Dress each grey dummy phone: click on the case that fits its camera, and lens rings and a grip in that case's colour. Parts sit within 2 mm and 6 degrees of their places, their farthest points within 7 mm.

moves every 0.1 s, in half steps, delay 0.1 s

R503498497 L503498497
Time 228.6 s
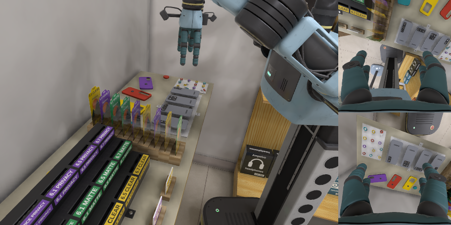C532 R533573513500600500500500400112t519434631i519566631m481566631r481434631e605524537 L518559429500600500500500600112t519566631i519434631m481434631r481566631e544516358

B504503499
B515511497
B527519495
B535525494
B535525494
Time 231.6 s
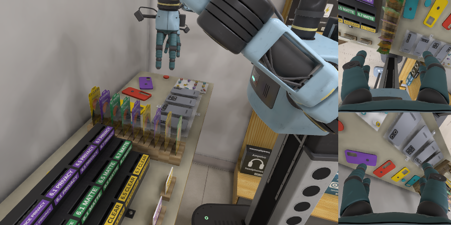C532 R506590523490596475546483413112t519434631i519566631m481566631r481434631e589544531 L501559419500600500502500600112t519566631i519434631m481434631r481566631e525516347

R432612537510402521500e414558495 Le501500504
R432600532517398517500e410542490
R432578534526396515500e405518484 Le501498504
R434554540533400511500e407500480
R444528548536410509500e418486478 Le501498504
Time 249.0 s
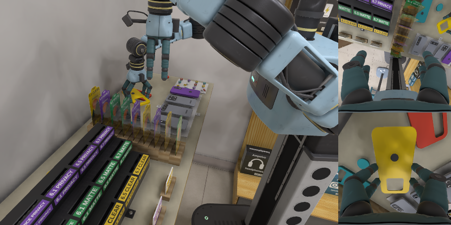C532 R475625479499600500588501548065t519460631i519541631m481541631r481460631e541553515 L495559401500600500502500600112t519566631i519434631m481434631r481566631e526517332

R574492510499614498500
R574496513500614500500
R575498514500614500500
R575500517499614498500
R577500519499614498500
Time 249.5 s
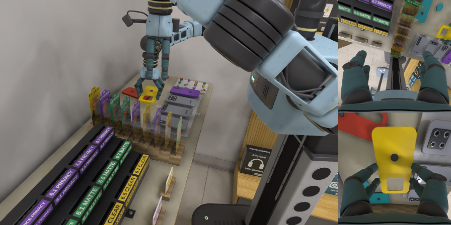C532 R487624482499600500598501480065t519460631i519541631m481541631r481460631e552553523 L495559401500600500502500600112t519566631i519434631m481434631r481566631e526517332

R578500520500614497500
R578500520500612497500
R581500521500612497500
R582500522499614498500
R583502524499614498500
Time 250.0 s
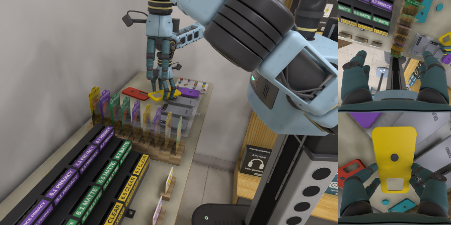C532 R502624486499600500556501417065t519460631i519541631m481541631r481460631e566554529 L495559401500600500502500600112t519566631i519434631m481434631r481566631e526517332

R583506524500610500500
R575514520502596499500
R563518515502578499500
R542516509499552498500
hold
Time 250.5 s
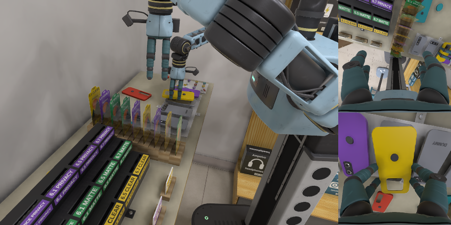C532 R519626491499600500481500402065t519460631i519541631m481541631r481460631e582554531 L495558401500600500502500600112t519566631i519434631m481434631r481566631e526517332

hold
hold
hold
hold
R506508498502498499500i500457488m500457488r500542488
R509516495
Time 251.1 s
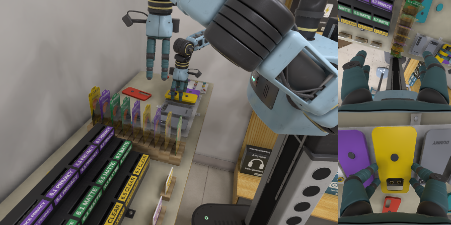C532 R521627492500600500469500405065t519460631i519541631m481541631r481460631e585554531 L495559401500600500502500600112t519566631i519434631m481434631r481566631e526517332

R509520495
R506520498
R503518497
R502518499
R502520499
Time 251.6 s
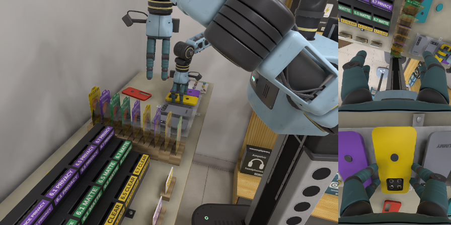C532 R522631491500600500470500405065t519460631i519541631m481541631r481460631e584555531 L495559401500600500502500600112t519566631i519434631m481434631r481566631e526517332

R502524499
R502528499
R503532500
R503532500
R501530502
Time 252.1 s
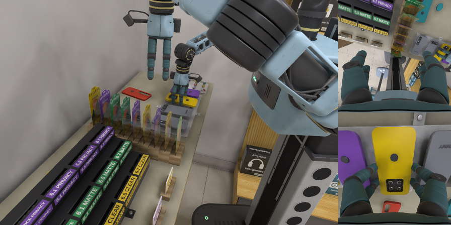C532 R522632491499600501470500405065t519459631i519541631m481541631r481459631e584555531 L496558400500600500502500600112t519566631i519434631m481434631r481566631e526517332

R501518502
R501508502
R501504502
R503500500
hold
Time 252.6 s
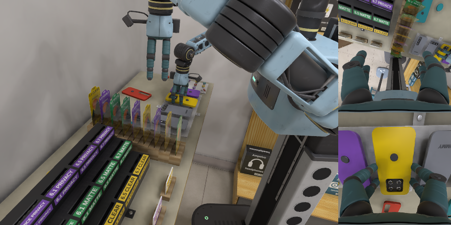C532 R522632491499600500470500405065t519459631i519540631m481540631r481459631e584555531 L495559400500600500502500600112t519566631i519434631m481434631r481566631e526518332

R503502500
hold
hold
R503486500
R503472500
R503468500
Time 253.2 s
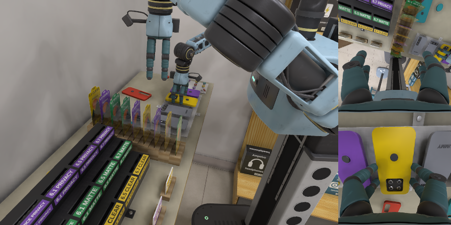C532 R522631491500600500470500405065t519459631i519540631m481541631r481459631e584555531 L495558400500600500502500600112t519566631i519434631m481434631r481566631e526517332

R502474499
R500484497i500459488m500459489r500542488
hold
R502496499
hold
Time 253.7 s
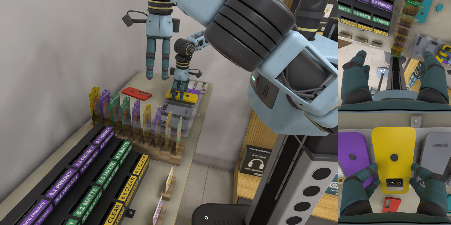C532 R522627491500600500470500405065t519459631i519540631m481541631r481459631e585554531 L495558400500600500502500600112t519566631i519434631m481434631r481566631e526517332

hold
hold
R502508496
R502516496
R502520496t500528495i500458488m500458488r500543488
R500520497
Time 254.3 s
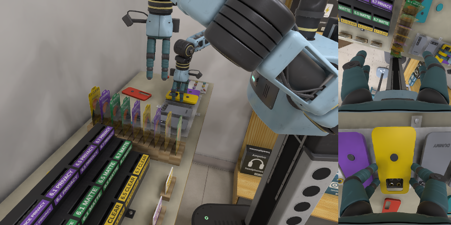C532 R522629491501600500470500405065t519459631i519540631m481541631r481459631e585554531 L495558401500600500502500600112t519566631i519434631m481434631r481566631e526517332

R502518499
R502518499
R503520497
R503524497
R504528499500500500500
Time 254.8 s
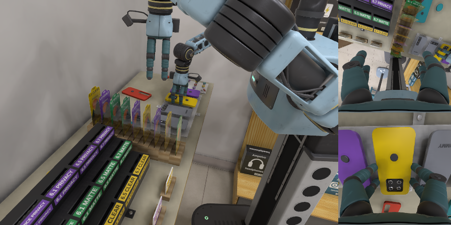C532 R522632491500600500470500405065t519459631i519540631m481541631r481459631e583555531 L495558400500600500502500600112t519566631i519434631m481434631r481566631e526517332

R506526498
R506528498
R506524498
R506512498
R507500499
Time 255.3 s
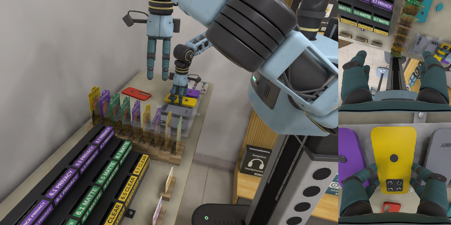C532 R522633491499600500470500405065t519459631i519540631m481541631r481459631e583555531 L495559400500600500502500600112t519566631i519434631m481434631r481566631e526517332

R507496499
R506492498
hold
hold
R507494496
hold
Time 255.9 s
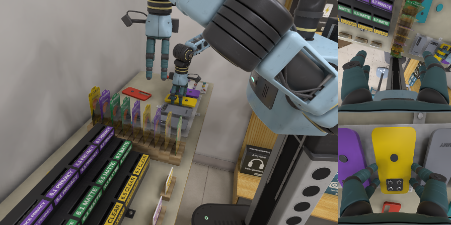C532 R522633491500600500470500405065t519459631i519540631m481541631r481459631e583555531 L495559401500600500502500600112t519566631i519434631m481434631r481566631e526517332

hold
R506496498t500521497i500467493m500467493r500533493
Rt500507499i500489499m500489499r500512499
R504478499t500499500i500501500m500501500r500499500
R497458500500502500500t500497500i500503500m500503500r500497500
R465446514500506500500t500495500i500504500m500504500r500495500
R428450530500510500500t500493500i500507500m500507500r500493500
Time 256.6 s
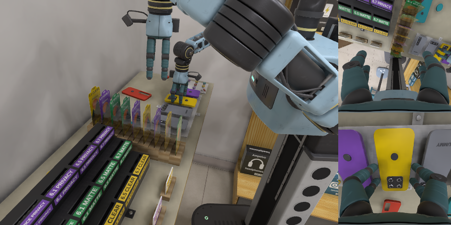C532 R522629491500600500469500405069t519457631i519543631m481543631r481458631e584555531 L495558401500600500502500600112t519566631i519434631m481434631r481566631e526517331

R394466546500512500500m500505500
R374480553500514500500i500504500r500497500
R368490558501516502500t500500501i500501500
R365494557501516502500e397502475
R366496559501516502500e395500466
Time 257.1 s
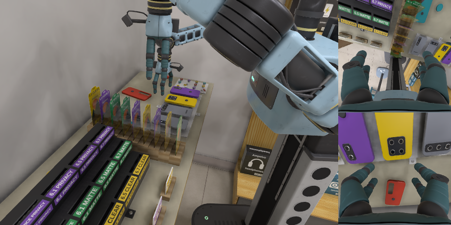C532 R500624501501600499461500408081t519451631i519548631m481548631r481452631e572555530 L495559401500600500502500600112t519566631i519434631m481434631r481566631e526517332

R366502559503516503500e390500457
R372516557503516503500
R385536551503516503500
R416550535503512503500
R450556522503510503500
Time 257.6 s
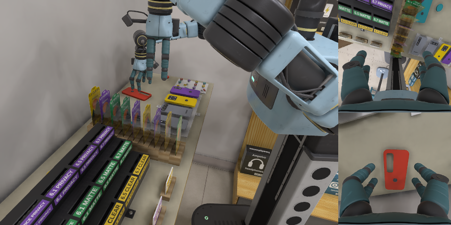C532 R474627512501600499451500413080t519452631i519548631m481548631r481452631e551556522 L495559401500600500502500600112t519566631i519434631m481434631r481566631e526517332

R477542510
R493526504
R500510500
hold
hold
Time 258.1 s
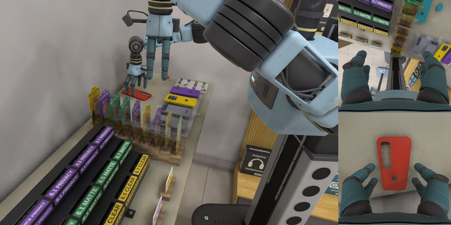C532 R470634514500600500448500414080t519452631i519548631m481548631r481452631e544559517 L495558401500600500502500600112t519566631i519434631m481434631r481566631e526517332

hold
R503506497t500499500i500501500m500501500r500499500
R503514497
R503520497
R503522497m500501500r500499500
R502518499
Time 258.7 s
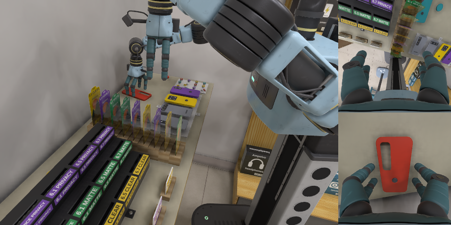C532 R470635514500600500448500414081t519451631i519549631m481549631r481451631e544560517 L495558401500600500502500600112t519566631i519434631m481434631r481566631e526517332

R503512497
R503506497
hold
hold
R502498499
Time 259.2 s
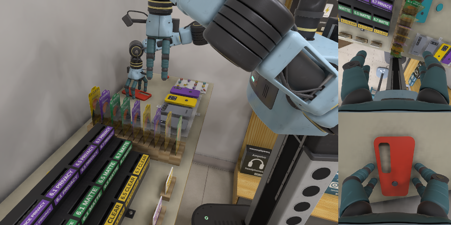C532 R470639514500600500448500414082t519451631i519549631m481549631r481451631e544561516 L495558401500600500502500600112t519566631i519434631m481434631r481566631e526517332

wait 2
Rt500504500i500495500m500495500r500505500
R502500499
Ri500495500m500495500
Rt500504500i500495500m500495500r500505500
Rt500504500i500495500m500495500r500505500
Rt500504500i500495500m500495500
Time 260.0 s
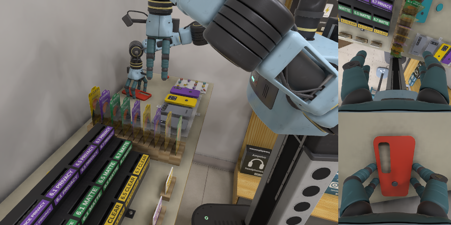C532 R470639514500600500448500414071t519456631i519543631m481543631r481457631e544561516 L495559401500600500502500600112t519566631i519434631m481434631r481566631e526517332

Rt500499500i500499500m500499500r500501500
Rt500509499i500484499m500484499r500516499
Rt500520497i500468494m500468494r500532494
R503498497t500529495i500458489m500458489r500543489
Rt500527495
Ri500458488m500458488
R503494497500498500500
R503478497500492500500
R503456495500482500500
R510436484500452500500
